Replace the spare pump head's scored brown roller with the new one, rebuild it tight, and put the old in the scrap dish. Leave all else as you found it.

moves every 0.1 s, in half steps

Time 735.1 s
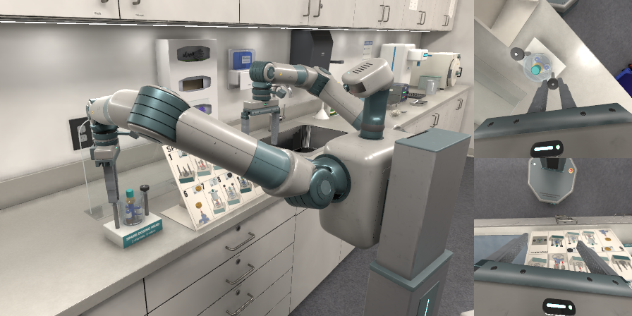C520 R526598550500600500422500438128e589545606 L413618484500600500526500403026e467537419

L502496500500346500500
L502496500500346500500e523446547
L502496500500346500500
L502496500498348500500
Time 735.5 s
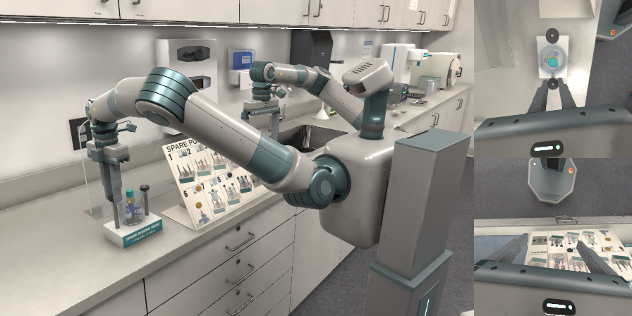C520 R526598550500600500422500438128e589545606 L413618484500600500584500445026e471529425

L502496500498376500500
L502496500498420500500
hold
hold
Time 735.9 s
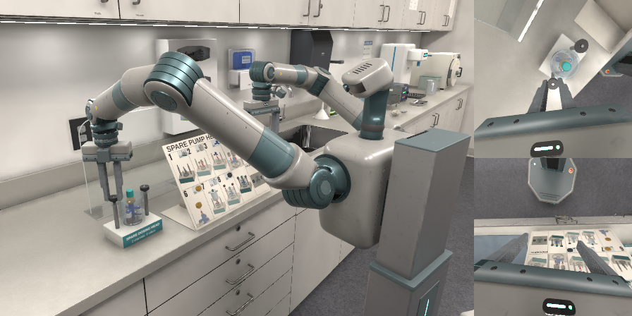C520 R526598550500600500422500438128e589545606 L413618484500600500600500505026e473523430

hold
hold
L502496498500500500511
hold
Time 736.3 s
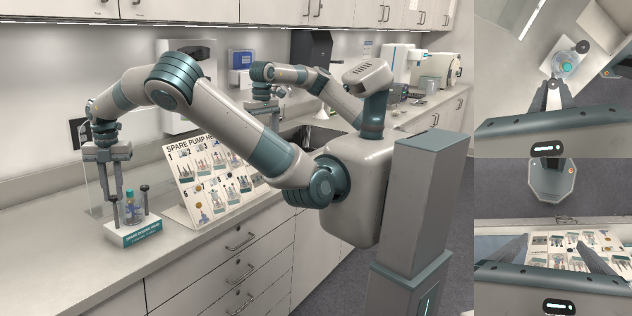C520 R526598550500600500422500438128e589545606 L413618484501600500600499508028e473523431

hold
hold
hold
L504498500500530500500e483526480
L504498500500574500500
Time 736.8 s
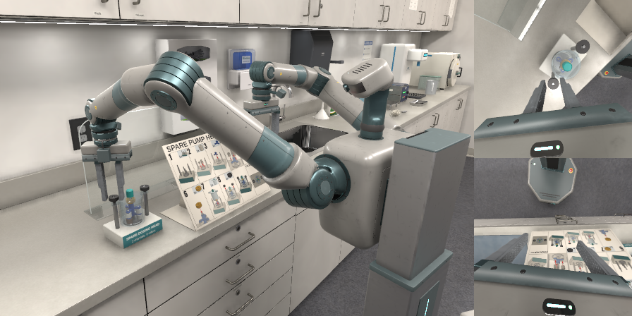C520 R526598550500600500422500438128e589545606 L412617484501600500600499506037e473524430

L504498500500616500500
L502498498500640500500
L502496500500650500500
L504496500500652500500
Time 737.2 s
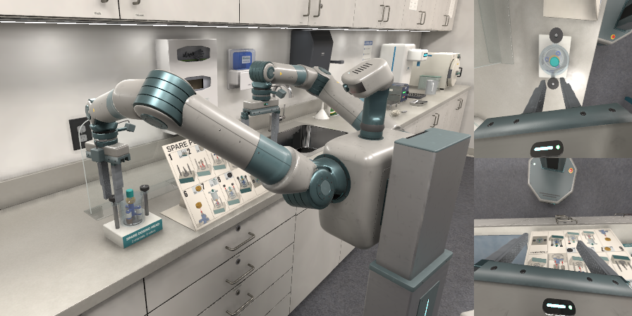C520 R526598550500600500422500438128e589545606 L412618484500600500587499451037e469532422

L504496500500652500500
L504498498500652500500
L504498498500652500500
L502498498500654500500
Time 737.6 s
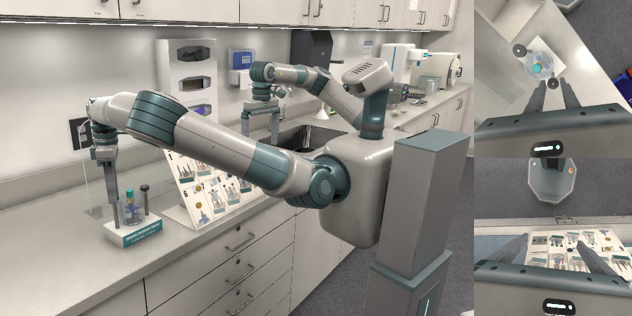C520 R526598550500600500422500438128e589545606 L412617484500600500523500403037e465541417

L502498500500654500500
L504498500500654500500
L504498500500654500500
L504498500500654500500
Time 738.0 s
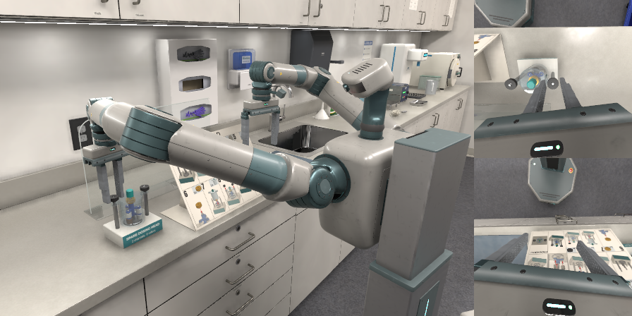C520 R526598550500600500422500438128e589545606 L412618484500600500435500424037e462547415

L504496500500650500500
L502498498500646500500
L504496500500644500500e494512502
L504498500500646500500
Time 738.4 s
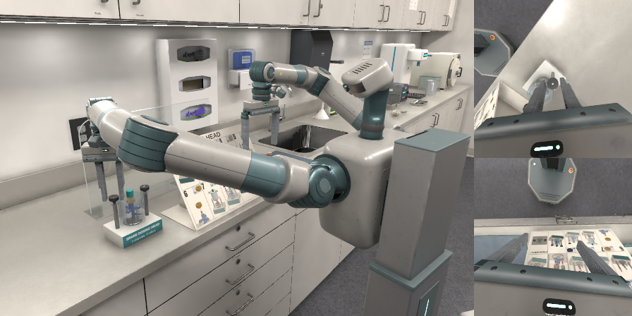C520 R526598550500600500422500438128e589545606 L412618484500600500400500494037e461552414

L504496500500650502500
L504498500500652502500
L502498500500654500500
L502498500500654500500
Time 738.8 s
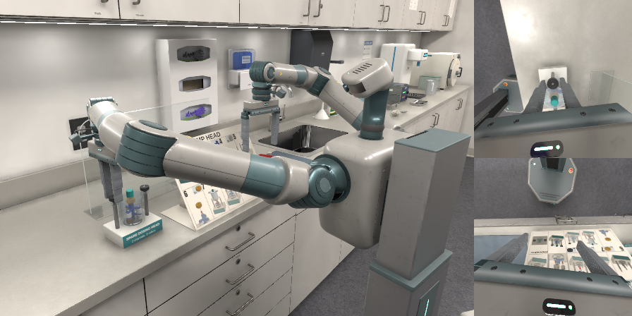C520 R526598550500600500422500438128e589545606 L412618484500600500427500568037e460554413

L502498498500654500500
L504498498500654500500
L504496500500654500500
L504496500500654500500
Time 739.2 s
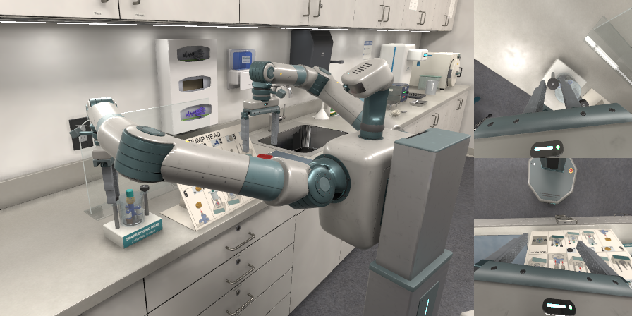C520 R526598550500600500422500438128e589545606 L412618484500600500502500600037e459557413

L504496500500632500500
L504498500502588500500
hold
hold
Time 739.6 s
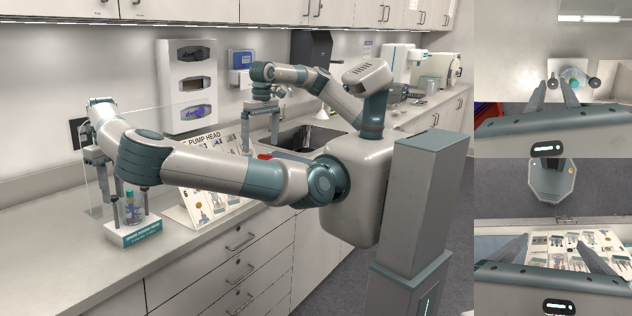C520 R526598550500600500422500438128e589545606 L412617484500600500554500584037e459558413

L502498498500506500485
hold
L502496500
L504496500
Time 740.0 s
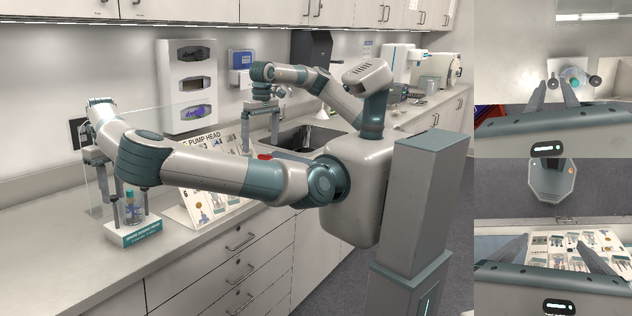C520 R526598550500600500422500438128e589545606 L412618484500600500558499581037e459558413

hold
hold
hold
hold
L504498500500478500492
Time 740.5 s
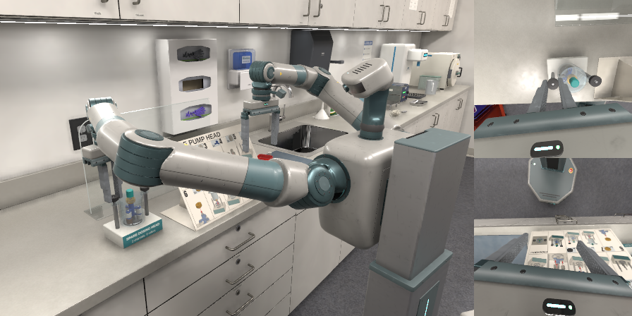C520 R526598550500600500422500438128e589545606 L412617484500600500558499581027e459558413

L504496500500434500500
L504496500500392500500
L504496500498364500504
L504496500498352500500e502486508
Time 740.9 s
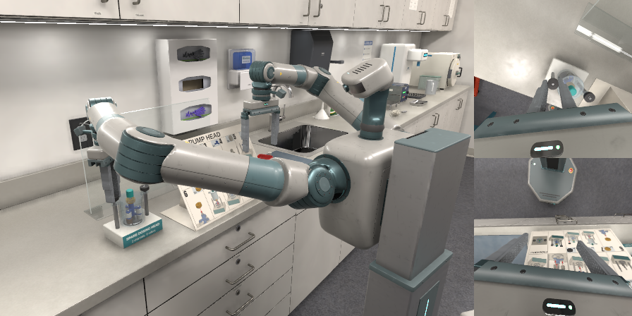C520 R526598550500600500422500438128e589545606 L412617484500600501517499599027e459557413

L504496500498348500500
L504496500500346500500
L504496500500346500500
L504494500500346500500
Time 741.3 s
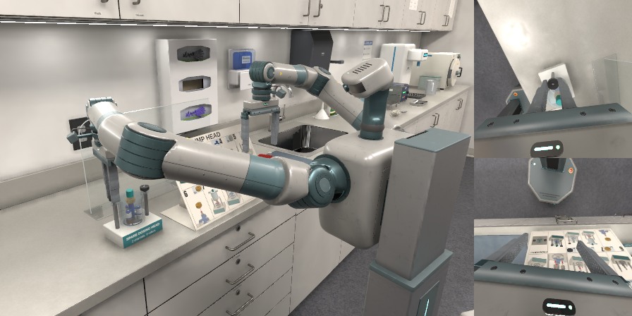C520 R526598550500600500422500438128e589545606 L412617484500600500431500573026e460555413

L504494500500346500500
L502494500500346500500
L502494500500346500500
L502494500498346500500
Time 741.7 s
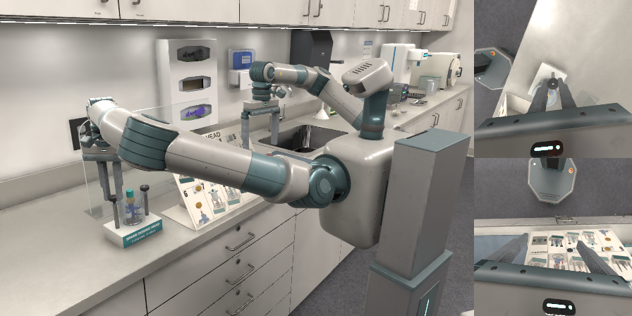C520 R526598550500600500422500438128e589545606 L412617484500600500400500508026e461551414

L502494500500346500500
L502494500500346500500
L502494500500346500500
L502492500498346500500
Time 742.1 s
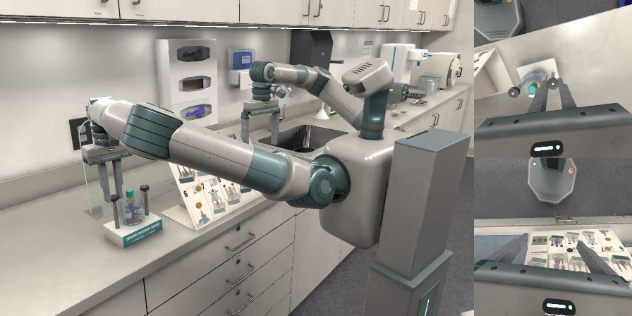C520 R526598550500600500422500438128e589545606 L413617484500600500427500432026e463545415

L502492500500346500500
L502492500498346500500
L502492500498346502500
L502492500498346502500
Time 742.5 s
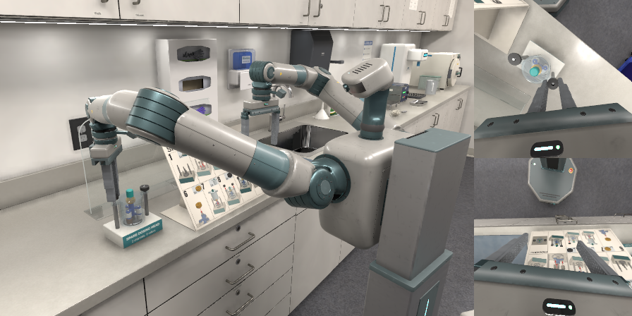C520 R526598550500600500422500438128e589545606 L412617484500600499512499401026e466539419

L504496500500346502500
L504496500502346502500
L504496500502346500500e521452539
L502496500500346500500
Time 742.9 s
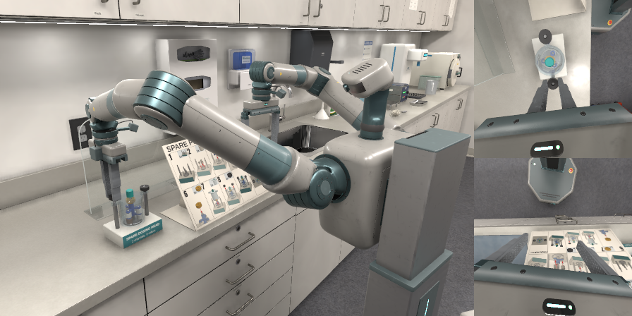C520 R526598550500600500422500438128e589545606 L413617484501600500581500442026e469531423

L502496500500348500500
L502496500500368502500
L502496500500412502500
hold
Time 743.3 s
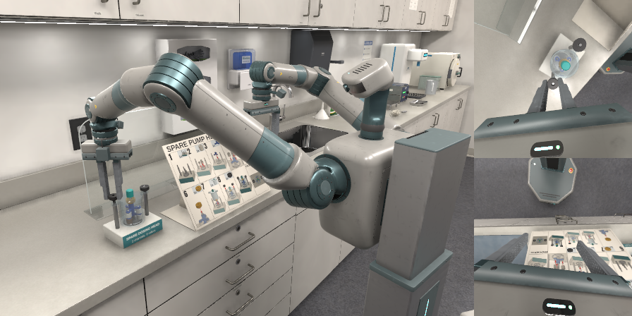C520 R526598550500600500422500438128e589545606 L412617484500600500600500504026e473524429

hold
L504498500500494500500
hold
hold
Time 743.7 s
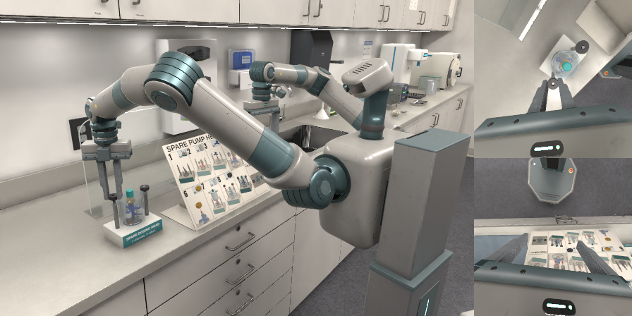C520 R526598550500600500422500438128e589545606 L412617484500600500600500509026e473523430

hold
L502468500e496506492
L502440498e493514478
L498414496e495516472
L494410490500508500500
